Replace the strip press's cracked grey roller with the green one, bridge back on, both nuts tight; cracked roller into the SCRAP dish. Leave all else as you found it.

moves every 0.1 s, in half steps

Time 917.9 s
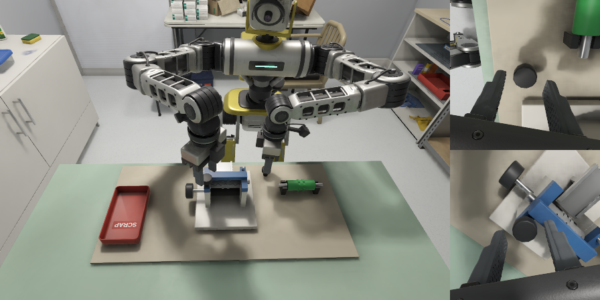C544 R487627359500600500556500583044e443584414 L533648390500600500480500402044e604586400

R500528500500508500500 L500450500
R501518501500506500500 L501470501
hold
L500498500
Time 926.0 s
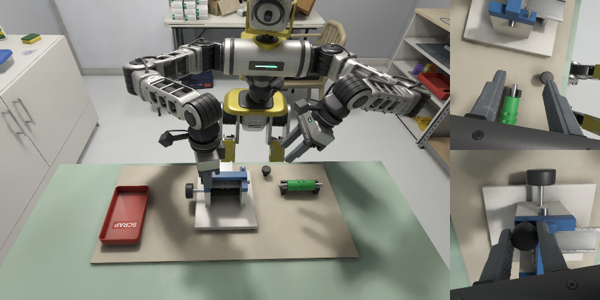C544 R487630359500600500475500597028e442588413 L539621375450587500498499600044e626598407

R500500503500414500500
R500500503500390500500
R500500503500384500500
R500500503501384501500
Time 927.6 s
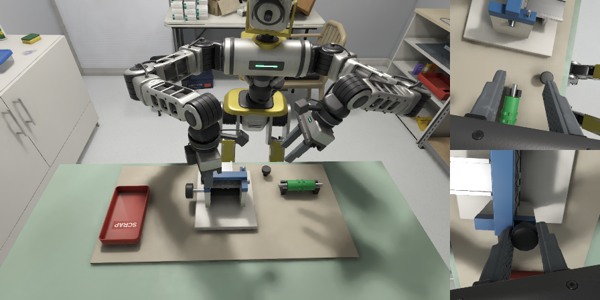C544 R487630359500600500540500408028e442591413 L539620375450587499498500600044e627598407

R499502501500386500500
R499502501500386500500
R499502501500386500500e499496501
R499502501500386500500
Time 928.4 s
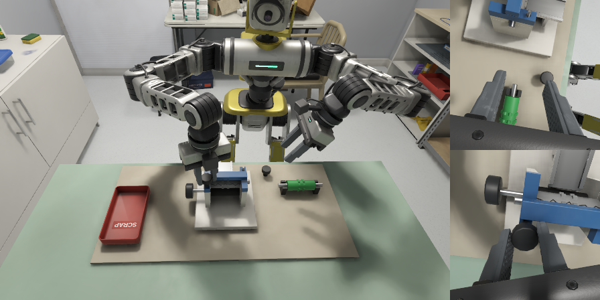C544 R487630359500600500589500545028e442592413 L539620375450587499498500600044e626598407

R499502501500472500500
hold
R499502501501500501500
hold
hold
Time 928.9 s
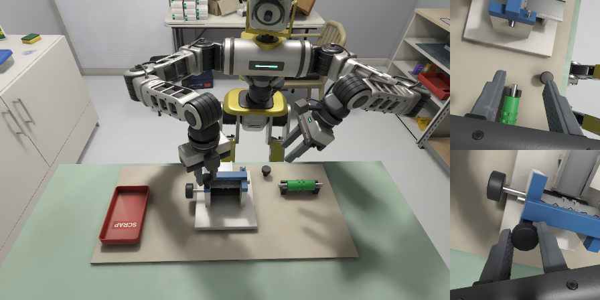C544 R487630359500600500586500550028e442592413 L539620375450587499498500600044e626598407

R499502501500500500510
hold
R500500500500506500500
R501500499500544500500
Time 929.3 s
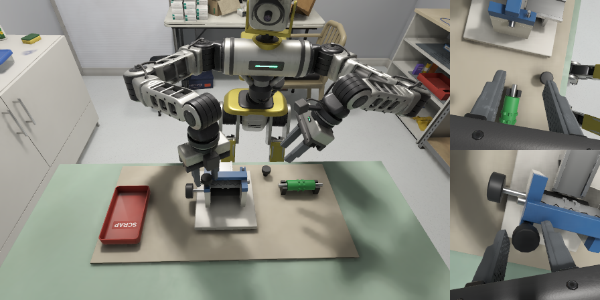C544 R487630359500600500589500546038e442592413 L539620375450587499498500600044e626598407

R501500499500586500500
R500500500500608500500
R500500500500614500500
R500500500500614500500
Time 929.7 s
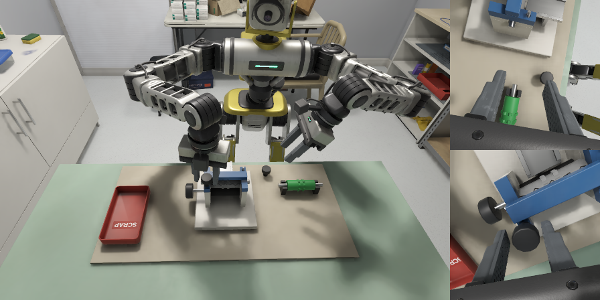C544 R487630359500600500595500470038e442592413 L539620375450587499498500600044e626598407

R500500500500614500500
R500500500500614500500
R500500500500614500500e500492500
R500500500500614500500
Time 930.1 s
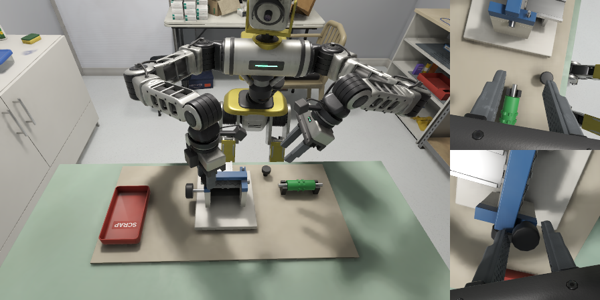C544 R487630359500600500542500409038e442591413 L539620375450587499498500600044e626598407

R500498500500614500500
R500500500500614500500
R500500500500614500500
R500500500499614501500
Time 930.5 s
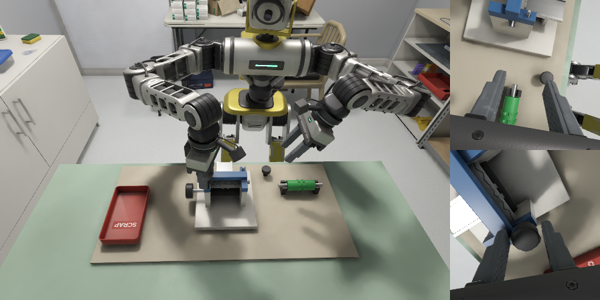C544 R487630359500600500461500408038e442591413 L539620375450587499498500600044e627598407

R500500500499616501500
R500500500500614500500
R500500500500614500500e500490503
R500500500500614500500
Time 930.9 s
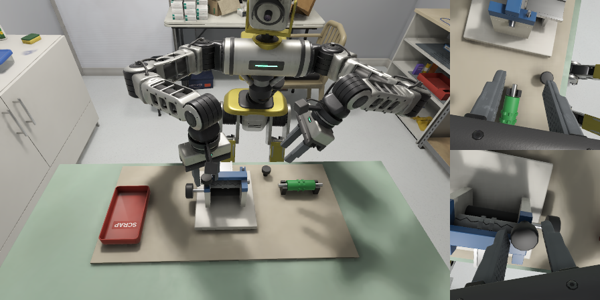C544 R487630359500600500409500458038e442590413 L539621375450587499498500600044e627598407

R500500500500614500500
R500500500500614500500
R500500500499614501500
R500500500499614501500
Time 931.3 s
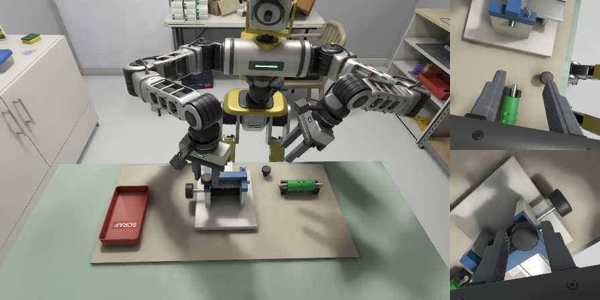C544 R487630359499600500413499549038e442589413 L539620375450587499498500600044e626598407

R500500500500614500500
R500500500500614500500
R500500500500610500500
R500500500500572500500
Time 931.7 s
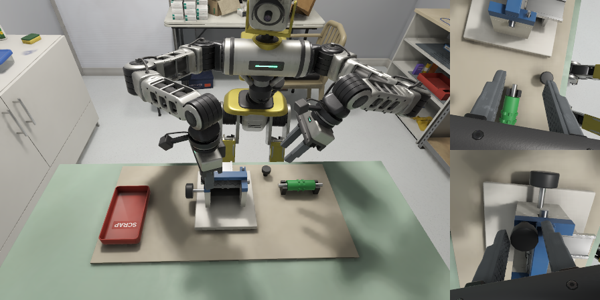C544 R487630359500600500473500596038e442588413 L539620375450587499498500600044e626598407

R500500500500530500500
hold
hold
R500500500500498500462
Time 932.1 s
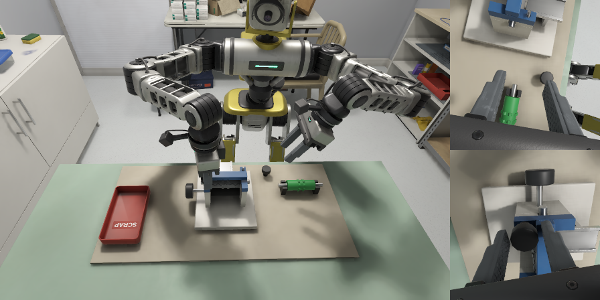C544 R487630359499600500479500598036e442588413 L539620375450587499498500600044e626598407

hold
hold
hold
R500500503500494500500
R500500503500458500500
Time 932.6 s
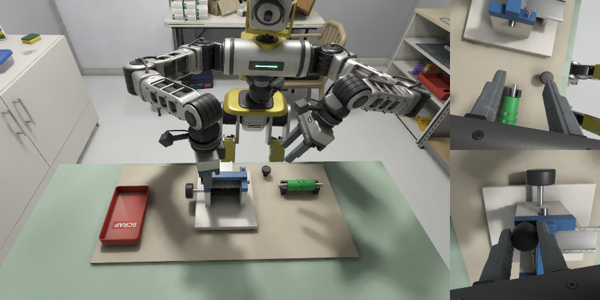C544 R487630359500600500477500597028e442588413 L539620375450587500498500600044e626598407

R500500503500414500500
R500500503500392500500
R500500503500386500500
R500500503500384500500
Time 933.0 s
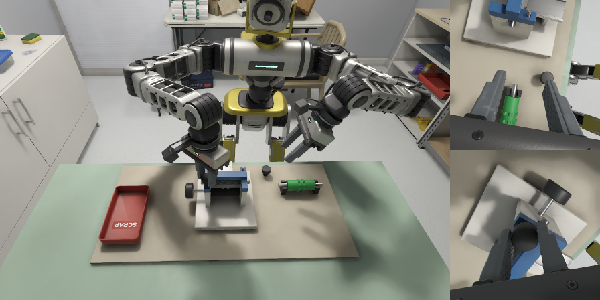C544 R487630359500600500427500568028e442589413 L539621375450587500498499600044e626598407

R500500503501384499500e500498500
R500500503503384500500
R500500503501384501500
R500500503500384500500
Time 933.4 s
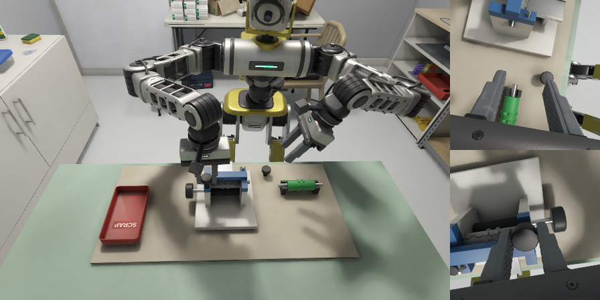C544 R487630359500600500402500481028e442589413 L539621375450587500498499600044e626598407

R500500503500384500500
R499500501501384501500
R499500501501384501500
R499500501500384500500
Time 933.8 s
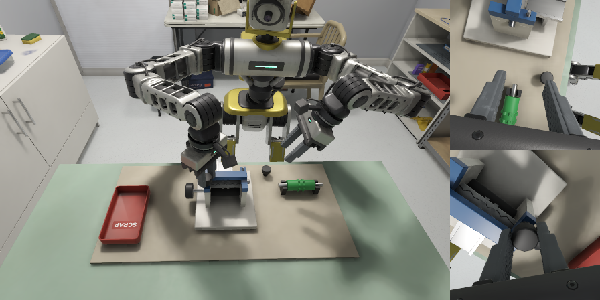C544 R487630359500600500449500414028e442590413 L539620375450587499498500600044e626598407

R499500501500384500500
R499500501500386500500
R499500501500386500500
R499500501500386500500
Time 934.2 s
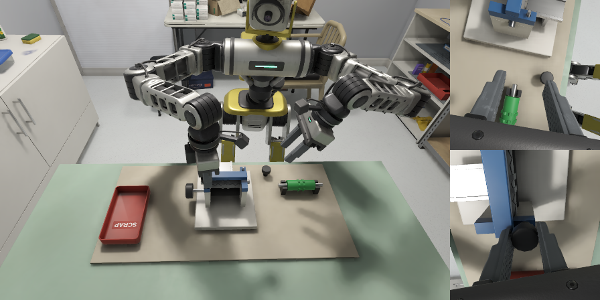C544 R487630359500600500530500405028e442591413 L539620375450587499498500600044e626598407

R499500501500386500500
R499500501501386501500
R499500501500386500500
R499502501500386500500
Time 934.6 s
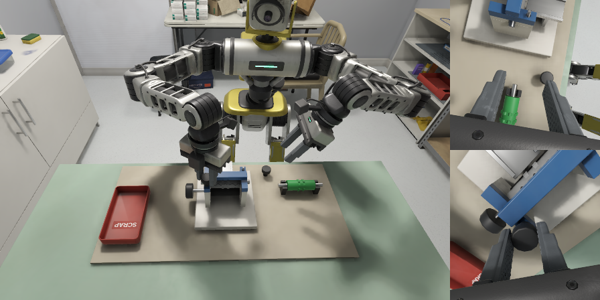C544 R487630359500600500591500458028e442592413 L539620375450587499498500600044e626598407

R499502501501386501500e501498499
R499502501501384501500
R499502501500390500500
R499502501500428500500
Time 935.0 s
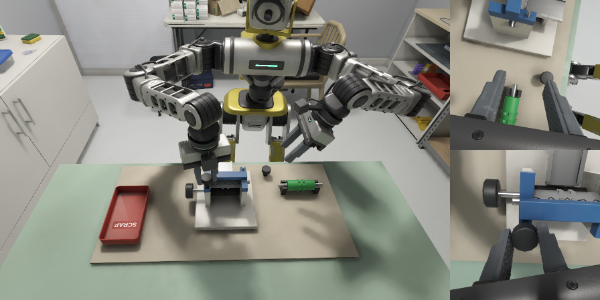C544 R487630359500600500592500539028e442592413 L539620375450587499498500600044e627598407

R499502501501472501500
R499502501501494501500
hold
hold
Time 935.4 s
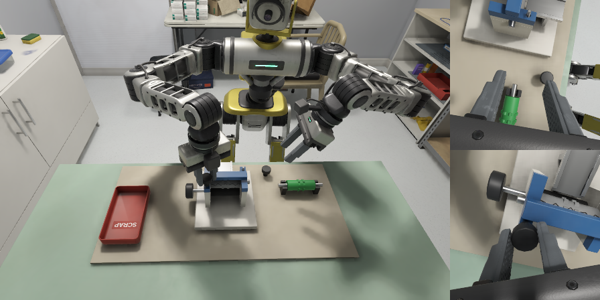C544 R487630359500600500586500551028e442592412 L539621375450587499498500600044e627598407

R499502501500502500510
hold
hold
hold
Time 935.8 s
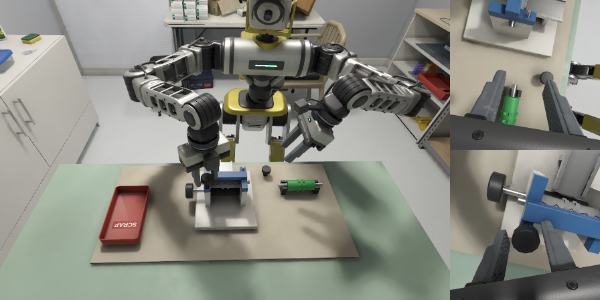C544 R487630359500600500587500550038e442592413 L539620375450587499498500600044e627598407

R501498499500506500500
R501498499500542500500
R500500500500584500500
R500500500500608500500
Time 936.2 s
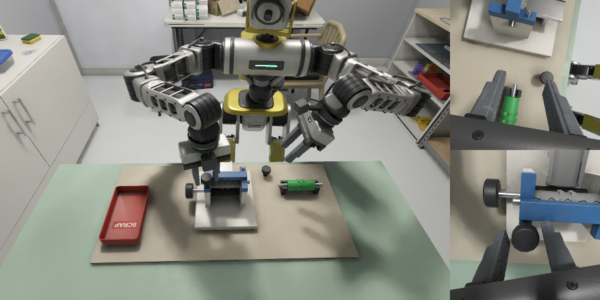C544 R487630359500600500598500522038e442592413 L539620375450587499498500600044e627598407

R500500500500614500500
R500500500500614500500
R500500500500614500500e498488504
R500500500500614500500
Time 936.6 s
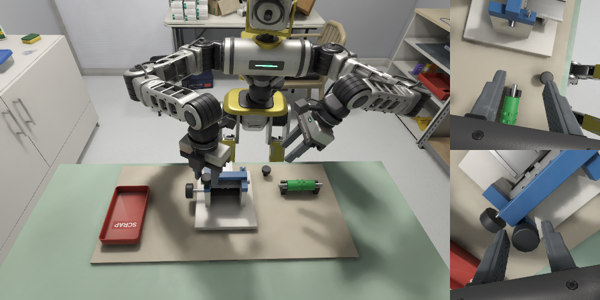C544 R487630359500600500582500442038e442591413 L539621375450587499498500600044e626598407

R500498500500614500500
R500500500500614500500
R500500500500614500500
R500500500500614500500
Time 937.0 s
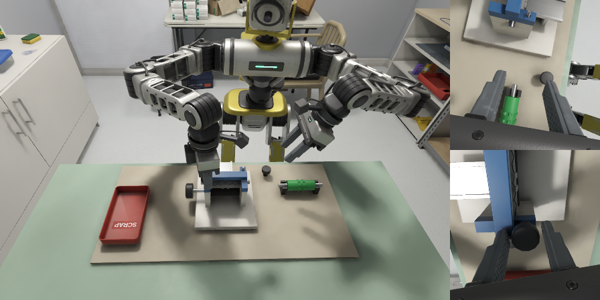C544 R487630359500600500512500401038e442590413 L539620375450587499498500600044e626598407

R500500500500614500500
R500502500500614500500
R500500500500616500500
R500500500500616500500
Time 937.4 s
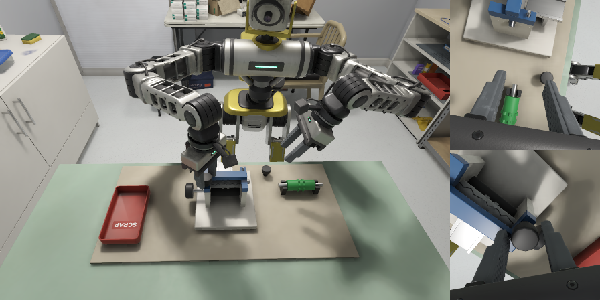C544 R487630359500600500434500425038e442590413 L539620375450587499498500600044e626598407

R500500500500614500500
R500500500499614501500
R500500500499614501500
R500500500500614500500
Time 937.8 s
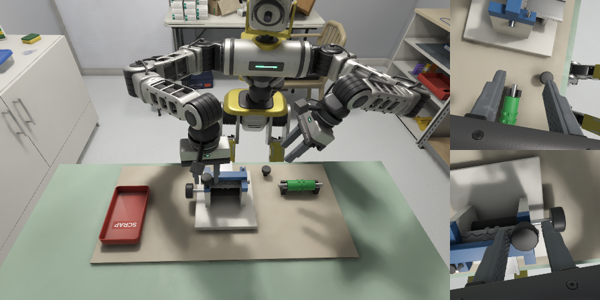C544 R487630359500600500400500499038e442589413 L539620375450587499498500600044e626598407

R500500500500614500500
R500500500500614500500
R500500500500614500500
R500500500500614500500
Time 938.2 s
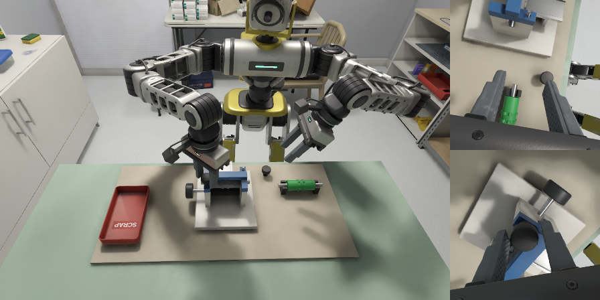C544 R487630359500600500432500573038e442589413 L539620375450587499498500600044e626598407

R500500500500610500500e500486503
R500500500500572500500
R500500500500528500500
hold
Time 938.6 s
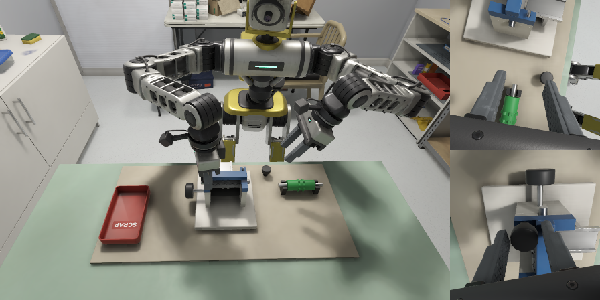C544 R487630359500600500478500598038e442587414 L539620375450587499498500600044e626598407

R500500500500500500500
hold
R500500500500500500462
hold
hold
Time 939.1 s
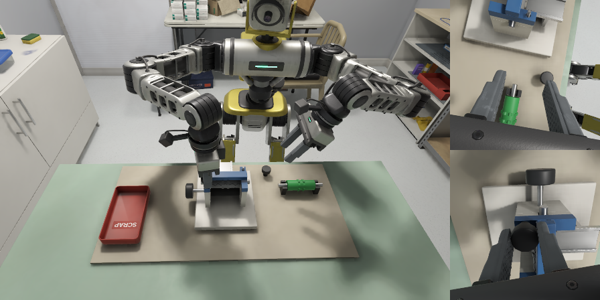C544 R487630359500600500479500598028e442587414 L539620375450587499498500600044e626598407

hold
R499500501500494500500
R499500501500458500500
R499500501500414500500
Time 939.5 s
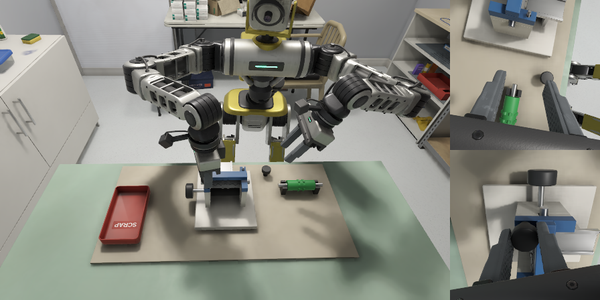C544 R487630359500600500468500595028e442587414 L539621375450587499498500600044e626598407

R499500501500390500500
R499500501500386500500
R499500501500386500500
R499500501500384500500
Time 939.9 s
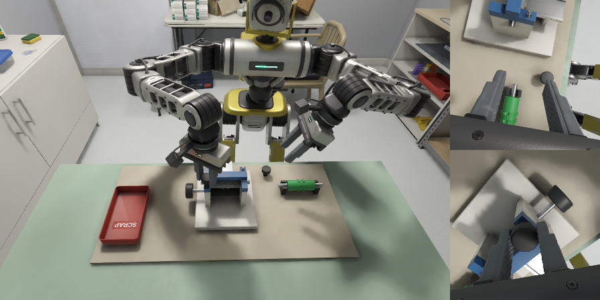C544 R487630359500600500409500542028e442588413 L539620375450587499498500600044e626598407

R499500501501384501500
R499500501501384501500
R499500501500384500500
R499500501500386500500
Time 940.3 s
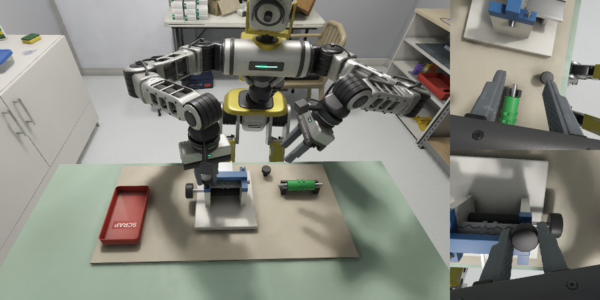C544 R487630359500600500405500470028e442590413 L539620375450587499498500600044e626598407

R499500501501386501500
R499500501501386501500
R499500501500386500500
R499500501500384500500
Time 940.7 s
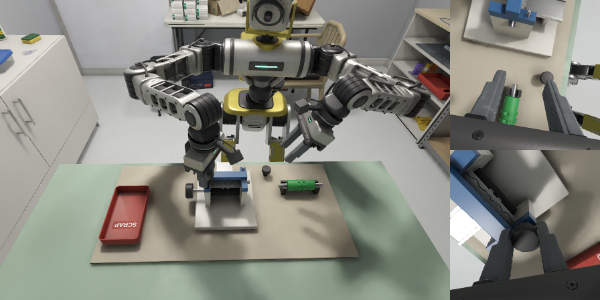C544 R487630359500600500468500405028e442591413 L539620375450587499498500600044e626598407

R499500501500384500500
R499500501500386500500
R499500501501386501500
R499500501500386500500e499496501
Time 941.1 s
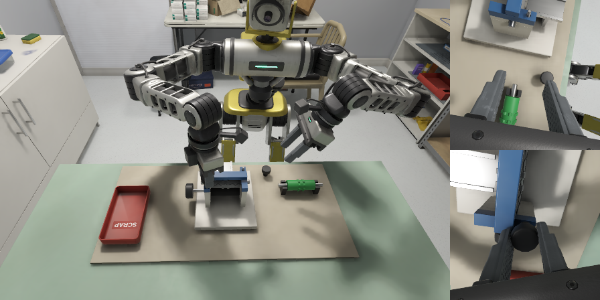C544 R487630359500600500549500413028e442592413 L539620375450587499498500600044e626598407

R499500501500386500500
R499500501501386501500
R499500501501386501500
R499500501500386500500
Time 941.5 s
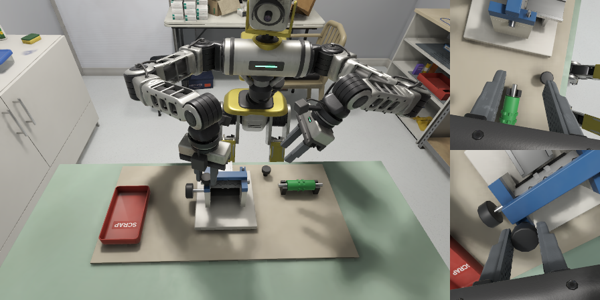C544 R487630359500600500598500478028e442591413 L539620375450587499498500600044e626598407

R499500501500386500500
R499500501501390501500
R499502501501428501500
R499502501500470500500
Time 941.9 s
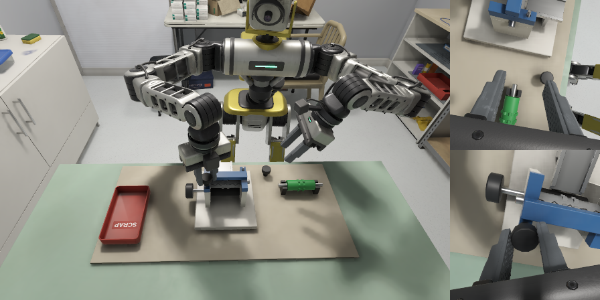C544 R487630359500600500588500548028e442592413 L539620375450587499498500600044e626598407

hold
hold
R499502501501502501510
hold
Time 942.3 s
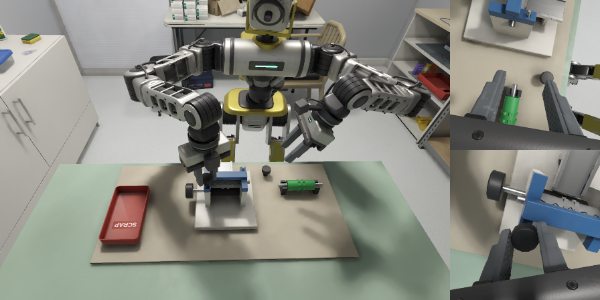C544 R487630359500600500586500551033e442592413 L539620375450587499498500600044e626598407

hold
hold
R501498499500506500500
R501498499500540500500
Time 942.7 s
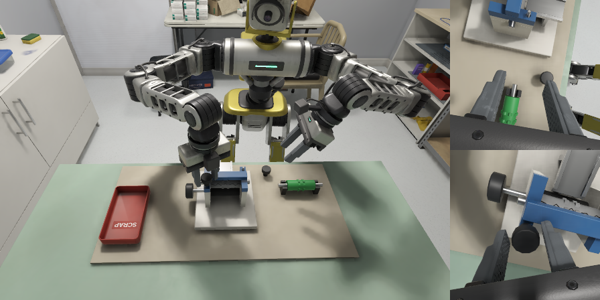C544 R487630359500600501587500549038e442592412 L539620375450587499498500600044e626598407

R500500500500578500500
R500500500500600500500
R500500500499606501500
R500500500499606501500
